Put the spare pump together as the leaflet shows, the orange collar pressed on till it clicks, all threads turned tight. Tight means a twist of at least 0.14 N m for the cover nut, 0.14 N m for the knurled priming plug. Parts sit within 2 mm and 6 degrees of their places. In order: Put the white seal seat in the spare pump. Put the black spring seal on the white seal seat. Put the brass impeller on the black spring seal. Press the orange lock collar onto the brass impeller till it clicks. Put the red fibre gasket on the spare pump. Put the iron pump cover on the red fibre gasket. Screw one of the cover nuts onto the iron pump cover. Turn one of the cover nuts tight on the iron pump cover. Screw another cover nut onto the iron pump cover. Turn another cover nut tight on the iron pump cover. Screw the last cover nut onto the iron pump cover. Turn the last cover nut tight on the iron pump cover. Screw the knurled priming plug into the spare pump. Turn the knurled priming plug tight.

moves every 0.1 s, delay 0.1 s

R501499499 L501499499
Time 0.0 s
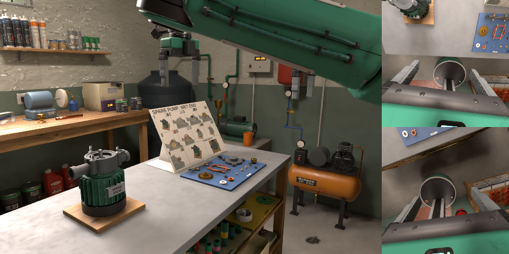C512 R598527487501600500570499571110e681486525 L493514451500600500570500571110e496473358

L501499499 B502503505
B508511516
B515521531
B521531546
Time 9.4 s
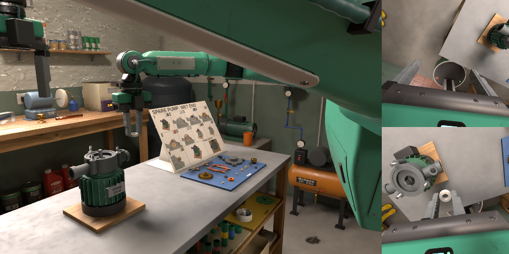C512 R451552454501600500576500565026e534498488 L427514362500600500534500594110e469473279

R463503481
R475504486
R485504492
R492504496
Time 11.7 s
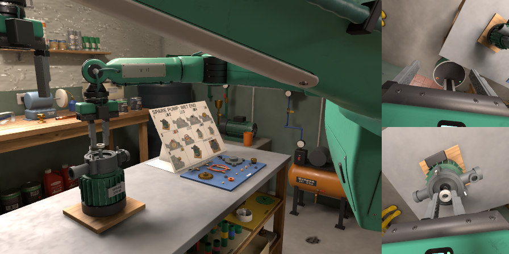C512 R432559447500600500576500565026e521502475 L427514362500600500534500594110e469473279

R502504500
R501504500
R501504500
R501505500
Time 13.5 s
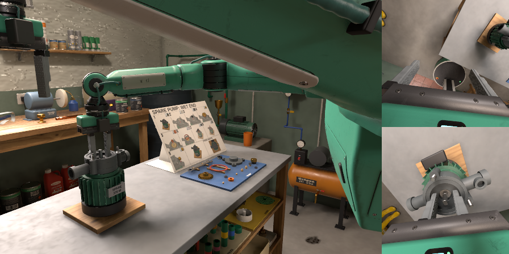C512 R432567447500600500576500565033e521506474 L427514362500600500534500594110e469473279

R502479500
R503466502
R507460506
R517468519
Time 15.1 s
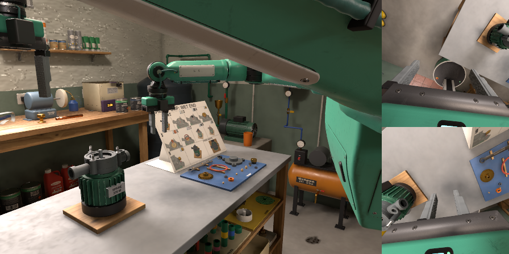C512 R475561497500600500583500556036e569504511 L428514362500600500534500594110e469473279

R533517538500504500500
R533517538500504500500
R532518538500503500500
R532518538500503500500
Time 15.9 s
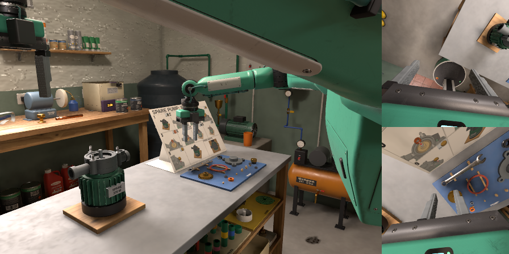C512 R503578531500600500588500547036e596509516 L428514362500600500534500594110e469472279

R532517537500503500500
R533518537500503500500
R533517538501504500500
R533517539501504500500
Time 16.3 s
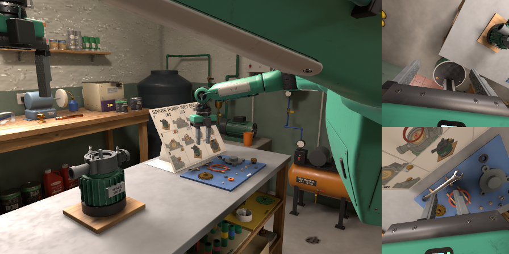C512 R520588549500600500591500542036e604511516 L428514362500600500534500594110e469472279

R532518537501503500500
R530520534500503500500
R526521530500503500500
R518518520501503500500
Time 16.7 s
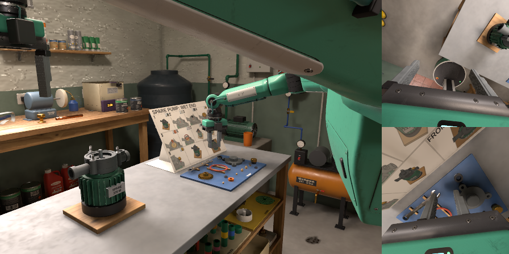C512 R533597565500600499593500538036e607513516 L428514362500600500534500594110e468472279

R511513511501502500500
R505506504
hold
hold
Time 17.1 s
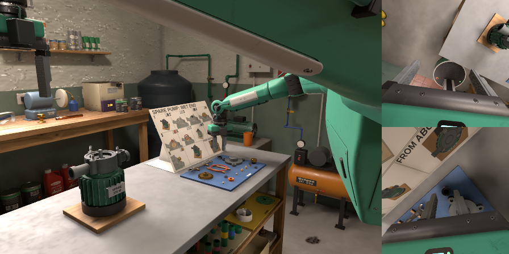C512 R535601568500600500593500536036e606514516 L428514362500600500534500594110e469472278

hold
hold
R500498498
R500498497
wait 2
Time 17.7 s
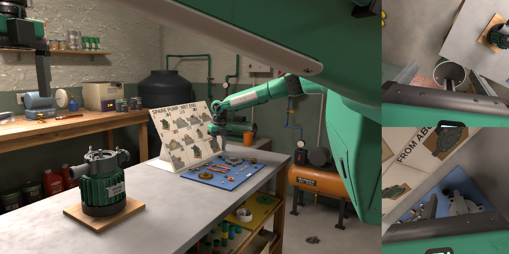C512 R535601568500600500593500536036e607514516 L428514362500600500534500594110e469472279

hold
R502504498
R503511498
R502514498
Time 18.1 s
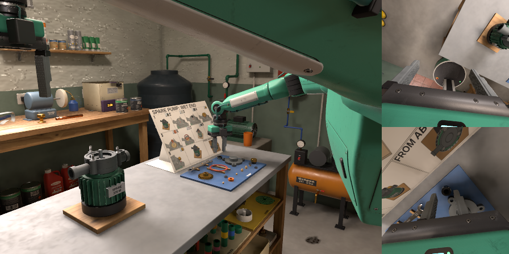C512 R536604567500600500593500536036e606515516 L428514362500600500534500594110e469472279

R501514498
R501510498
R500505499
R500501499
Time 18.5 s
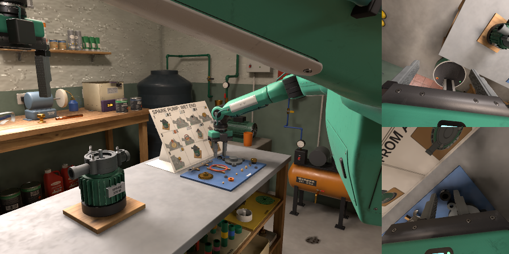C512 R536608567500600500593500536036e605517516 L428514362500600500534500594110e469472279

hold
R501498498500500500483
hold
hold
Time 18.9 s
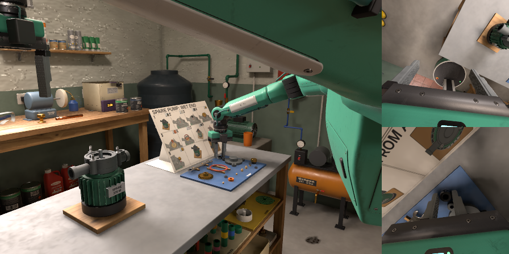C512 R536608567500600500593500536023e605517516 L428514362500600500534500594110e468472279

R501499499
hold
R501498499500500500494
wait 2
R500490498
R499480497
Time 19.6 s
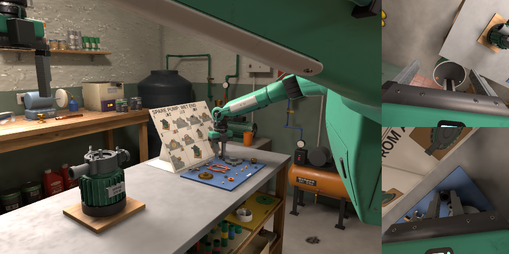C512 R536607567500600500593500536023e605516516 L428514362500600500534500594110e469472279

R494469492
R488463484
R479466473
R472474464
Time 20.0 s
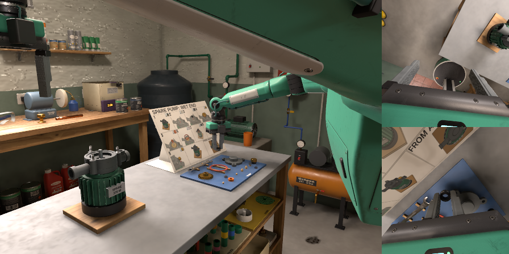C512 R530594561500600500593500536023e608513516 L428514362500600500534500594110e469472278

R469478460
R468479460
R468479460
R469478460e479495500
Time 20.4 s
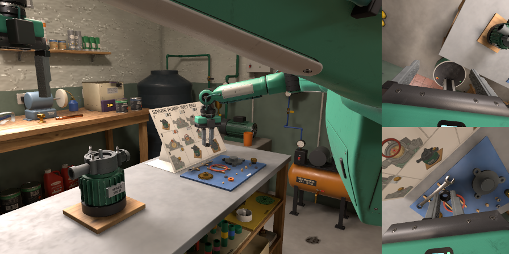C512 R516585544500600500593500536023e603512516 L427514362500600500534500594110e468472279

R469479460e475493500
R468479460e473495499
R469479461e473499497
R468478459e470497497
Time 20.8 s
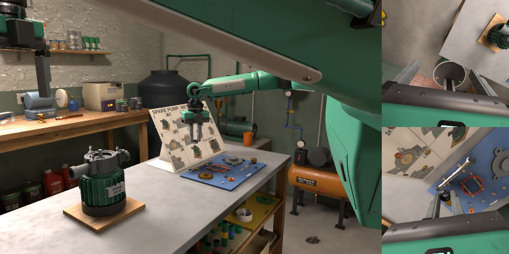C512 R501576527500600500593500536023e593509516 L427514362500600500534500594110e469472279

R469480460e468496495
R469478460
R468478460
R469480460
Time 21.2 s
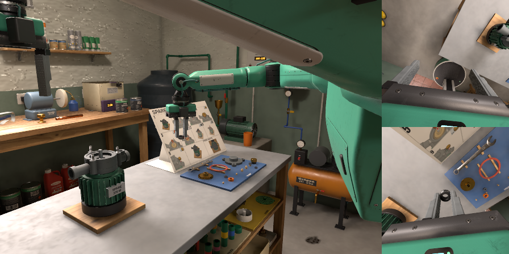C512 R487567510500600500593500536023e580508514 L428514362500600500534500594110e468471278

R469479460
R469479460
R468479460e460491485 Le500501503
R468480459
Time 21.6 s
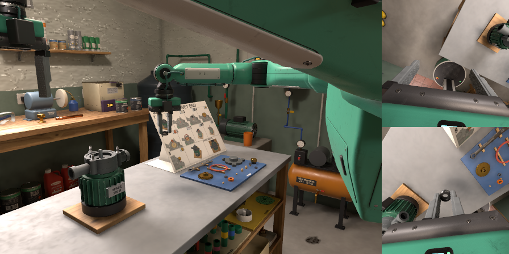C512 R473559494500600500593500536023e564505509 L428514362500600500534500594110e469471278

R468482459
R467485459
R467489459
R467492458
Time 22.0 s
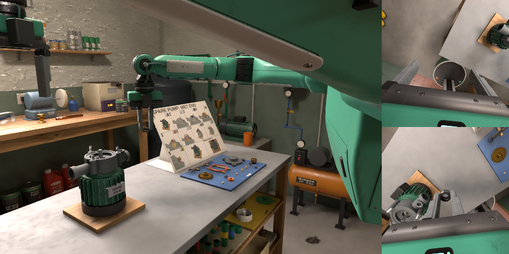C512 R457553476500600500593500536023e547502500 L427514362500600500534500594110e469471278

R467496458
R466499457
R467501459
R470501462
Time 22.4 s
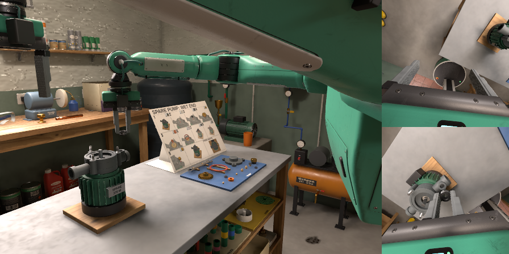C512 R442552458500600500593500536023e531502486 L427514362500600500534500594110e469471278

R476502469
R484503478
R491503487
R495503493
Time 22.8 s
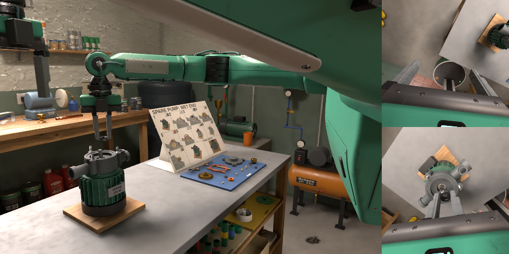C512 R433554448500600501593500536023e523502476 L427514361500600500534500594110e469471278

R497504495
R498505496
hold
R501500499
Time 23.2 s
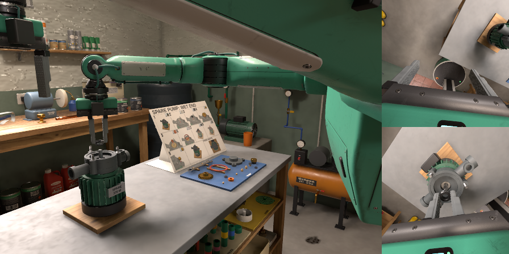C512 R432556446500600500593500536023e521503474 L427514362500600500534500594110e469471278

hold
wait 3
R502499501
R502499502
hold
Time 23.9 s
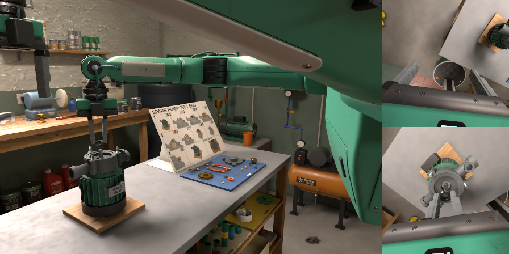C512 R432556446500600500593500536023e521503475 L427514362500600500534500594110e469471278

hold
hold
R502501500
R502503500
R502504500
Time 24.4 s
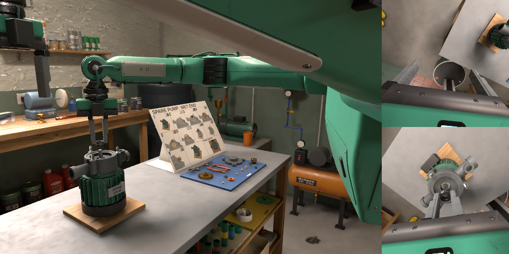C512 R432557447500600500593500536023e521504475 L427514362500600500534500594110e469471278

R502505500
R502505500
R501505500
R501504500
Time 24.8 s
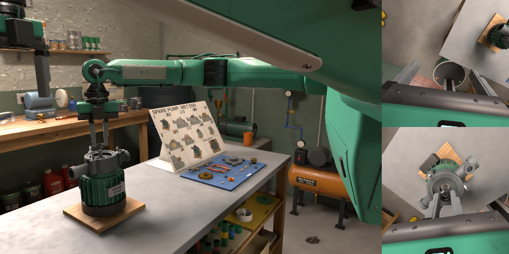C512 R432559447500600500593500536023e522505475 L427514362500600500534500594110e469471278

R501504500
R502505500
R502505500
R502504500
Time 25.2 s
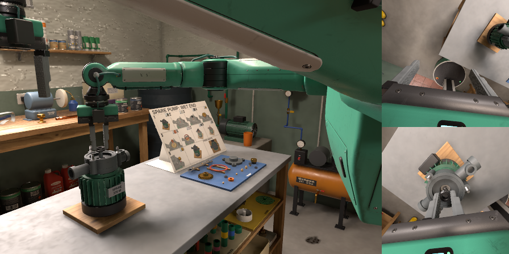C512 R432561447500600500593500536023e522506475 L427514362500600500534500594110e469471278

R501504500
R501505500
R502505499
R502505500
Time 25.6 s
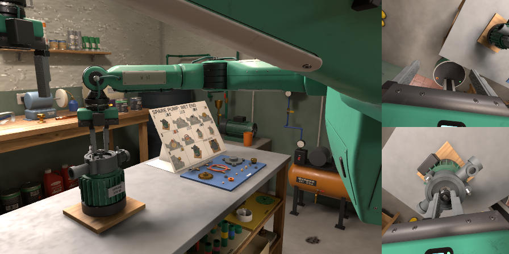C512 R432564447500600501593500536023e522507475 L427514362500600500534500594110e469471278

R501505500
R501504500
R501504500
R502504500500500500510
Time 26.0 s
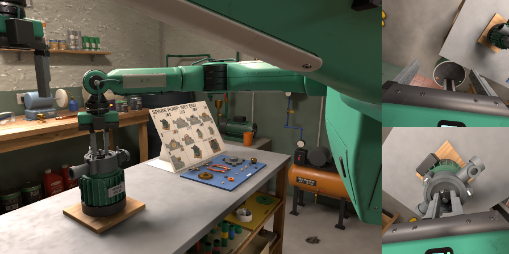C512 R432566447500600500593500536023e521509475 L427514362500600500534500594110e469471278

R502503500500500500507
hold
hold
hold
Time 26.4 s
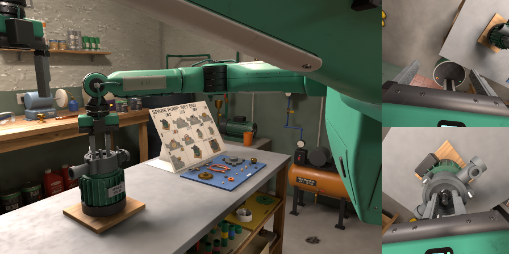C512 R432568447500600500593500536030e522509475 L427514362500600500534500594110e469471278

hold
R501490500
R501480500
R503467501
R508461504
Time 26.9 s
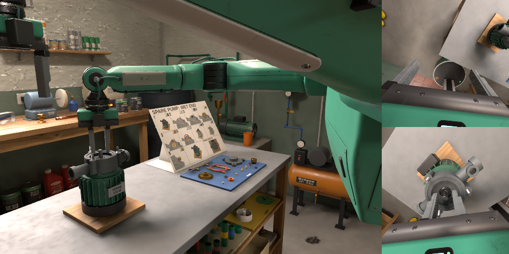C512 R432560447500600500593500536030e522505475 L427514362500600500534500594110e469471278

R520468514500499500500
R534484525500498500500
R541497532500496500500e532499536
R543505533500494500503e535500535
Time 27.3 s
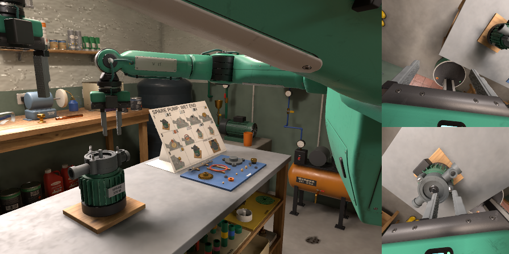C512 R445551456499600501592500539030e533501488 L427514362500600500534500594110e469471278

R542512532499493500500e537506533
R541516531499492499500
R540520529500492499500
R538523528500492500500
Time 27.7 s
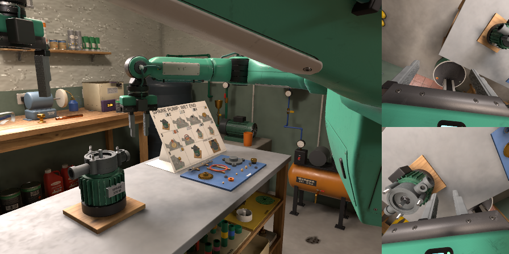C512 R463558470499600500587500549033e550504502 L428514362500600500534500594110e469471278

R537524528500492500500
R538526528500492499500
R537526528500492500500
R537526528500492500500
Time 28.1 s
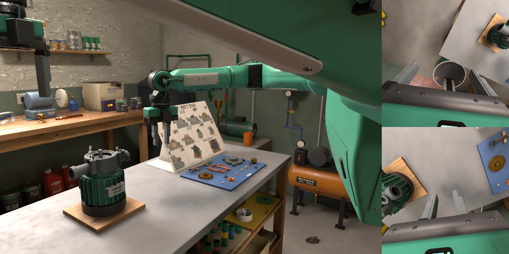C512 R479570482499600500580501560033e568509510 L428514362500600500534500594110e469471278

R538526528500492500500
R537526527500492500500
R537526527500492499500
R537525528501492499500
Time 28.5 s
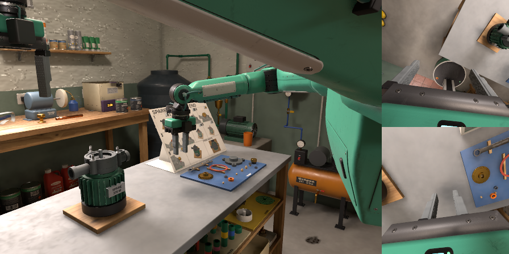C512 R495582494500600499572500569033e585513515 L428514362500600500534500594110e469471279

R536524527501492500500
R537526526500492500500
R534526525500493500500e527500502
R528525521500494500500
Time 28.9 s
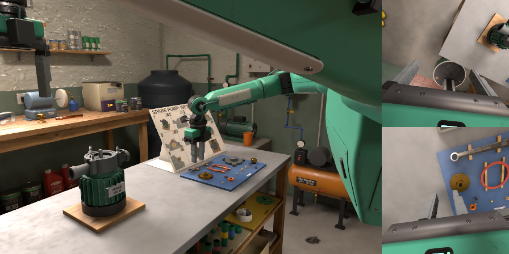C512 R512595507500600500563500578033e600513516 L428514362500600500534500594110e469472279

R519520514500495500500
R512515508500497500500
R506507503
hold
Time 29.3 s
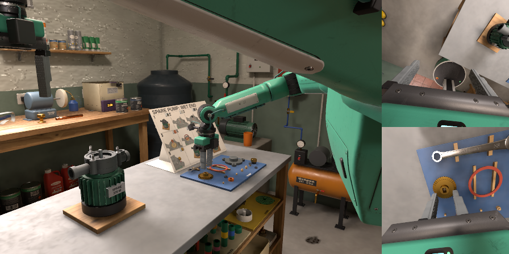C512 R517601511500600499560501580033e604514516 L427514362500600500534500594110e469472279

hold
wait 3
R499498497
hold
hold
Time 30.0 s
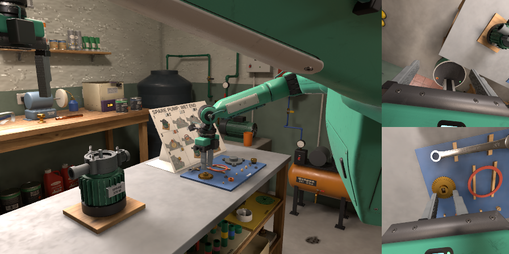C512 R516600510500600499560501580033e604514516 L428514362500600500534500594110e469472279

hold
R499504499501499500500
R498510499
R499513499
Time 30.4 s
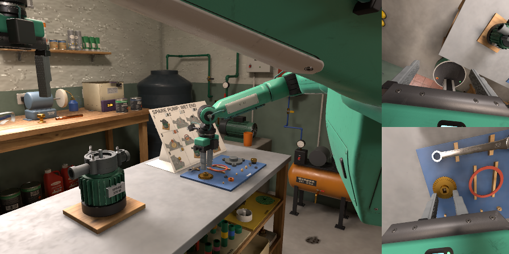C512 R516602510500600500559500581033e603515516 L428514362500600500534500594110e469471279

R500513500
R500510499
R500505498
R500501499
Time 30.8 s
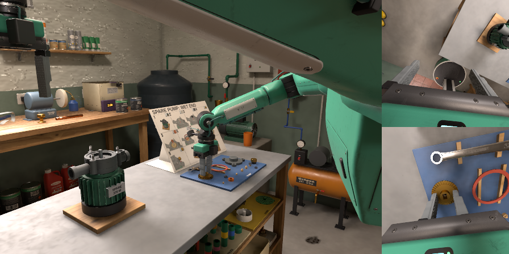C512 R516607510500600500559500581033e601517516 L428514362500600500534500594110e469471279

hold
R501499499
R501499499500500500483
hold
hold
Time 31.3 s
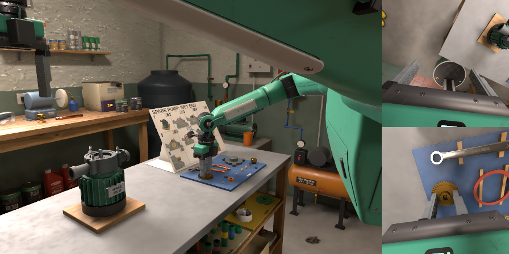C512 R516608510500600500559500581021e601517516 L428514362500600500534500594110e469471279

hold
hold
R500498499500500501492
hold
hold
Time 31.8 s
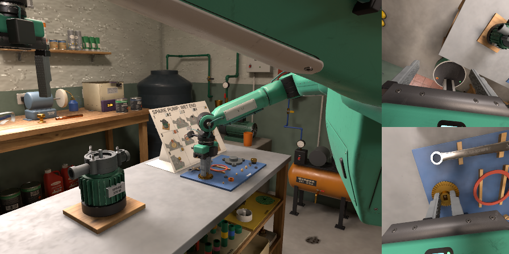C512 R515608511500600500559500581021e601517516 L428514362500600500534500594110e469472279

R501499498
R501497498
R501490499
R500480498
R495468494
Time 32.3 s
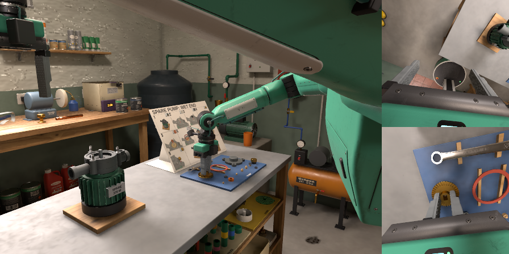C512 R515604510499600500559500581021e603516516 L428514362500600500534500594110e469472279

R488459489
R479459482
R471464475500500499500e469493499
R466467472
